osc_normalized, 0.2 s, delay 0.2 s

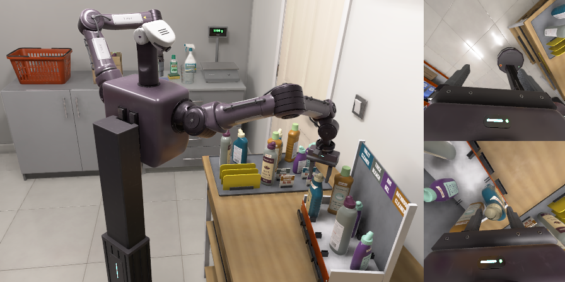R 426 -547 227, 0 0 -100, -10 100 0, 55. L 414 357 477, 0 0 -100, 0 -100 0, 110. Base. Camera -762 -888 959, 72 53 -45, 61 -80 3

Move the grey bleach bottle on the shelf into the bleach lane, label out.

[0.001, -0.001, 0.051, 0.000, 0.000, 0.000, 0.00, 0.000, 0.000, 0.000, 0.000, 0.000, 0.000, -1.00, 0.000, 0.000, 0.000]
